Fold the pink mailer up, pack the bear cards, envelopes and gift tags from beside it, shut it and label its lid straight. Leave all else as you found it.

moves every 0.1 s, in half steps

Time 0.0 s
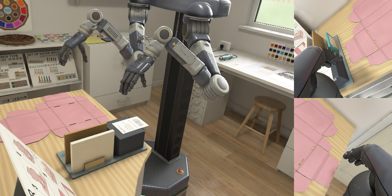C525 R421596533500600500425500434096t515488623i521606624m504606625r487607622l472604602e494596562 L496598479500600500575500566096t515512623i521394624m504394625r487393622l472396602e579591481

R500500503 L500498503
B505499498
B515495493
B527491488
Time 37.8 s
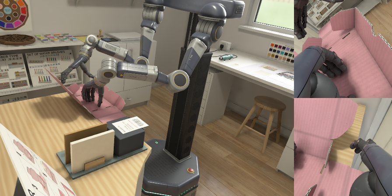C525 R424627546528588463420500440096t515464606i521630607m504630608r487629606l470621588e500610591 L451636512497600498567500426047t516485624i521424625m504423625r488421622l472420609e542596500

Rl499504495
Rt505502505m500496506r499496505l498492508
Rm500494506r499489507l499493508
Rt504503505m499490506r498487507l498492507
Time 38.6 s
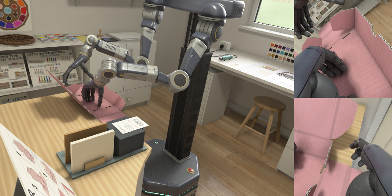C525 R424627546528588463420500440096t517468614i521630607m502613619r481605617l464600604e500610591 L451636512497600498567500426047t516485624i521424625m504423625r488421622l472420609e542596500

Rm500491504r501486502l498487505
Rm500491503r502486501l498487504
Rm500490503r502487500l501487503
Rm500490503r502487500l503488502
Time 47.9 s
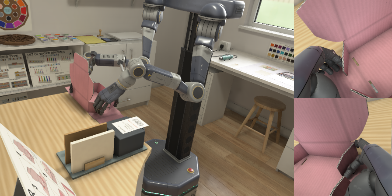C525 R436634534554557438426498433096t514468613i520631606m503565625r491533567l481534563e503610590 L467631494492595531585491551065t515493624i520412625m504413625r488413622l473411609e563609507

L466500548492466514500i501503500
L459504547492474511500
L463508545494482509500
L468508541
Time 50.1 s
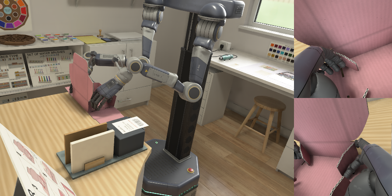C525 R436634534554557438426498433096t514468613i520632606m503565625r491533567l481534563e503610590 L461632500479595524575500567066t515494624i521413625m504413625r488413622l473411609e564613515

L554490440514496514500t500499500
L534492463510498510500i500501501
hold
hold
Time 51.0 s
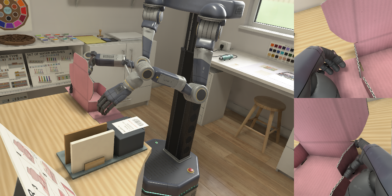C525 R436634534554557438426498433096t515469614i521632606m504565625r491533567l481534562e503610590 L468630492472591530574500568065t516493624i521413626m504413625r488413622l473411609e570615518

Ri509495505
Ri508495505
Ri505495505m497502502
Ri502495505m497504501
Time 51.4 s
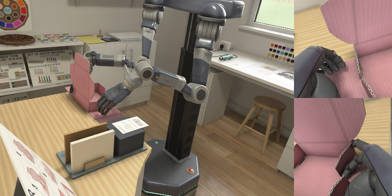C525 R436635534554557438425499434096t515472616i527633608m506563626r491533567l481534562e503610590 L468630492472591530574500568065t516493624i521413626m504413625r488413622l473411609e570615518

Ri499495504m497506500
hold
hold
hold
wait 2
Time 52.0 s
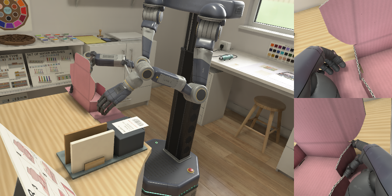C525 R436635534554557438425499433096t515472616i526633608m505565624r491533567l481534562e503610590 L468630492472591530574500568065t516493624i521413626m504413625r488413622l473411609e570615518

hold
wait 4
Rt500502501m499500501
Rt501511505m499500502
hold
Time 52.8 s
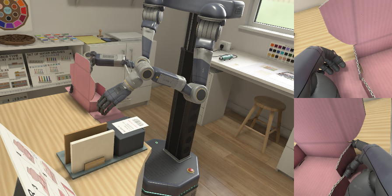C525 R436635534554557438425499433096t515472616i526632608m505564625r491533567l481534562e503610590 L468630492472591530574500568065t516493624i521413626m504413625r488413622l473411609e570615518

Ri500495504m498501503
Rt501508504i499495504m497502502
Ri499494505
Rt502506503m496504501
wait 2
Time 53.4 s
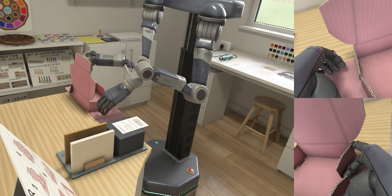C525 R436634534554557438426498433096t514475617i524633608m503564625r491533567l481534562e502610590 L468630492472591530574500568065t516493624i521413626m504413625r488413622l473411609e570615518

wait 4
Li500499500
Lt499504500i500495500m500497500r500505499l500501500
Lt499510500i501488500m501491500r500523491l502516502
Lt500516500i502487500m502485501r502543470l505540491
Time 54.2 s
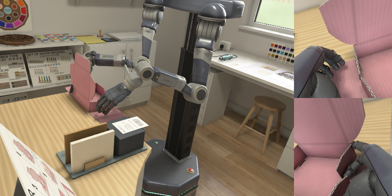C525 R436634534554557438426498433096t514475617i524632608m503564625r491533567l481534562e502610590 L468630492472591530574500568080t515501625i522404626m504407625r487431615l474423611e570615518

Lt500514498i502488498m502485500r502537454l506548465
Li501493498r502519461l503528454
Li501496499r501504480l501507467
Lt500501500m500498500l499497487
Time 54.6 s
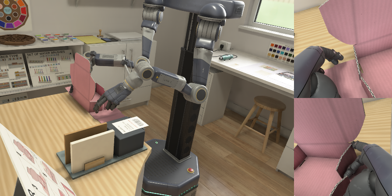C525 R436634534554557438426498433096t514475617i524632608m503564625r491533567l481534562e502610590 L468630492472591530574500568096t515511623i524394624m506394625r490460571l478462564e570615518

Lt502501500r500500498l501500497
L510500501501500501500t500493501i500507501m500504500r500499496l501500496
L561502510510498507500t500488501i500512501m500512500
L615502518518496515500t499486501i500513501
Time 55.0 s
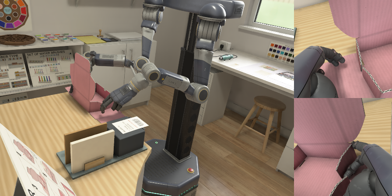C525 R435634534554557438426498433096t514475617i524632609m503563625r491533567l481534562e503610590 L477630494469589534573500568084t516502624i524404625m506402625r490460567l479461560e574617524

L629500507521496521500t499489500i500512500m500512500r500500499
L617502484524496524500t500490500i500511500m500512500
L592504459526498525500t500487500i500510500m500512500
L569510445527498527500t500487500i500511500m500512500
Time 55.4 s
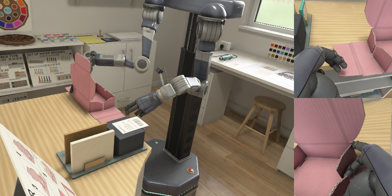C525 R436634534554557438426498433096t514475617i523633608m503564625r491533567l481534562e502610590 L500630489452574547571501571054t515487625i524418626m506417626r490460566l479461560e579619546

L545540452530498527500t500494500i500506500
L523570472530500527500t501493499i500504499m500504499r500500499l500500499
L506578491521500521500t500499500i500504500m500503500r499500500l500499500
L492568509511498511500i500501500m500501500r500500501l500500501
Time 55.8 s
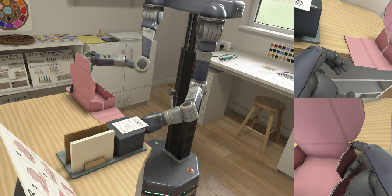C525 R436634534554557438426498433096t514475617i523632608m503564625r491533567l481534562e502610590 L503644485440554559570500571041t515481624i524425625m506424625r490460566l479461559e579619544

L468538533t500489498i499507499m500507498r500500499l500500499
L451504550500500500500t500498500i500501500m500503500r501500500l500501500
L459476538t501493499i500504500m500504500r500500499l500500499
L479458518t500504501i500498501m500499501r500500501l500500501
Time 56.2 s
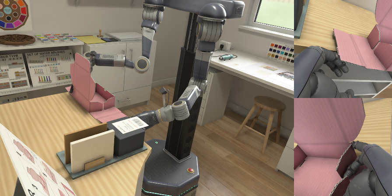C525 R436634534554557438426498433096t514475617i523633608m503564625r491533567l481534562e503610590 L495643492439553559570500571031t515475624i523429625m506429625r490460566l478461559e579619549

L486448511
L482448516i501497500
L473450521499500499500
L468456519494504500500t500501500
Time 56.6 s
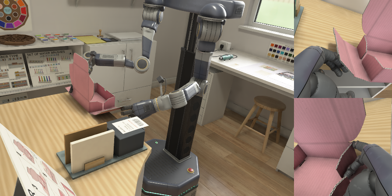C525 R436634534554557438425498433096t514474616i523634608m503563625r491533567l481534562e502610590 L490632496440554559570500571036t515479624i523428625m506427625r490460566l478461560e579619549

Rm502502501 L466470506475524509500
Rm503503501 L467486493455544517500
Rm503503501 L470492487448552521500
Rt500507503i499493505m502504501 L472490486446552523500
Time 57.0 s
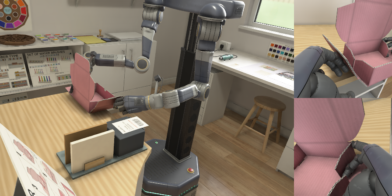C525 R436635534554558438425499434096t516475617i526633608m506564625r491533567l481534562e503610590 L484629494451566557587529540037t515479624i524428625m506427625r490460566l478461560e578619536

Rm500505502 L473490487444552523500i500498500e491484410
Rm497505502 L473490487444552523500
L473492487446552523500
Rm497498500 L473492490446552523500
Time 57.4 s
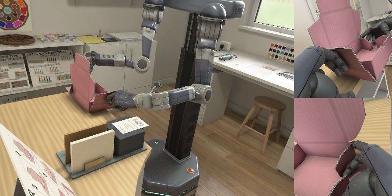C525 R436635534554557438425499433096t515476617i524632609m505566625r491533567l481534562e503610590 L478628491459580544585551486037t515479624i524427625m506427625r490460566l478461560e575614516

Rm497497500 L473492490445552521500i501498501
Rm497496500 L473492493449550520500
Rt502506503i501494504m497495499 L473492507469536511500
Rt502506503 L470490527489522503500i499501500m501498500
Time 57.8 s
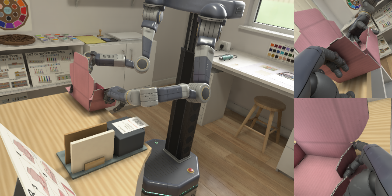C525 R435634534554557438425498434096t513475616i521631609m503564625r491533567l481534562e503610590 L472625489460586532568551447036t515479624i524425626m505430625r490460566l478461560e568607503

L469484537497518500500m501496500
L468478538499518499500
L466480540503518503500m501495501
Rm501504502 L465486541509518508500m501495501
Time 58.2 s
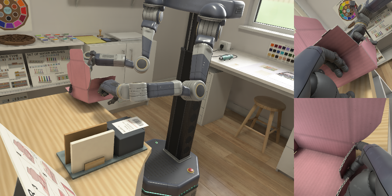C525 R435634535554556437424498434096t510474616i517631608m503561624r491533567l481534562e502610590 L466620496461583539559555441035t515479624i523428626m506430625r490460566l478461560e562604499

Rm502508503 L470504538509516506500m501494501
Rm502511504 L475522537504514501500i501497500
Rm500514504 L479536535494508492500m501489502
Rm498514504 L482542535483504483500i501492501m501487502
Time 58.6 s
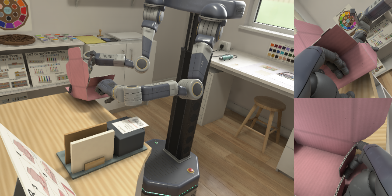C525 R435634536553557437424499435096t511475616i518633607m506562624r491533567l481534562e502610590 L463621497460581544553559439031t515479624i523433624m506434624r490460566l478461560e557602498

Rm496514504 L483536534483504483500i501490502m501486502
Rl501500500 Li501489502m501484503
Rm498503503 Li502488502m501482504
Rm497503503 L486524537i502486502m501480504
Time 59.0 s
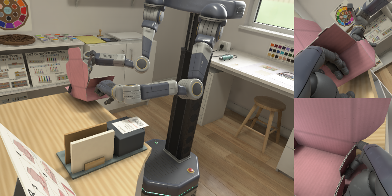C525 R434634536553557437424499435096t510475616i518633607m505562623r491533567l481534562e502610590 L463622498462583541555556438030t515479624i523433624m506435623r490460566l478461560e557602498

Rm497503503 Li502485502m501478504
Li502484502m501477504
Rm497505503 Li502483502m501475504
Rm497506504 L492526531494502492500i502482503m501474504
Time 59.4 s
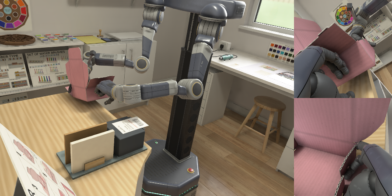C525 R434634536553556437424499435096t509475616i517632607m504562623r491533567l481534562e502610590 L463623497462583540555556438031t515479624i523432624m506434624r490460566l478461560e557602498

L500534523496500493500i502481503m501473504
L506536514499496493500i503480502m501473503e517512508
L509534511500492494500i503480502m501473503e521516513
Rm501505503 L511530508500488497500i503482501e524520521
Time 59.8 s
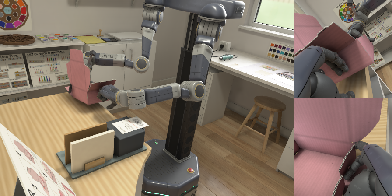C525 R434634536553557437424499435096t511474616i520631608m503561623r491533567l481534562e502610590 L466627495460583539559556442040t515479624i524425626m507423627r490460566l478461560e561604500

Rm503507504 L511524506499486499500
Rm503509504 L511518503499486499500m500484500
Rm502510504 L514510497497486497500i502490500m500488500
Ri500495504m500512504 L517504491497488494500i501493500m500493500
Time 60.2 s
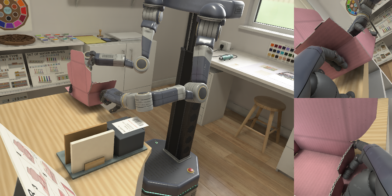C525 R435635536554558438425499434096t514475617i524631609m506562623r491533567l481534562e502610590 L469630493456583534565556448049t515480624i525417626m507412627r490460566l478461560e566608505

Rm498512504 L517498486497492494500i501497500m499498500
L518492482497496494500i501500500m499502500
L520488477497498494500i500505500m500506500
L515490482i498510499m500507500
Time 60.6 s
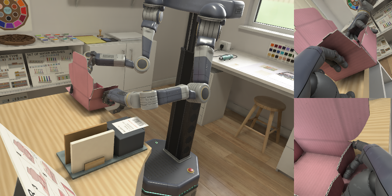C525 R435635535554558439425499433096t515477618i524631609m505563623r491533567l481533562e503610590 L473628489458585531568552449047t515480624i525419626m506416627r490460566l478461560e569608504

Rm499502503 L508496491499498499500i498509499m500508499
Rt501505503i499495504m499501503 Li499506499m500507499
Rt501506503m498500503 Lm500506499
Rm498502503l501501501 Lm500504499
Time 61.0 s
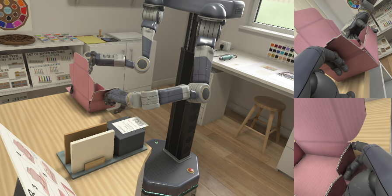C525 R435635534554558439425499434096t515477618i523630611m504561623r491533567l481533562e503610590 L474628488458586531569552449038t515479624i524427625m506426626r490460566l478461560e569608504

Rt499498499i501500500m498504503 Lm500503499
Rt498497499i501501500m499507504
Rm499509504l500501501
Rt499498500m500511504
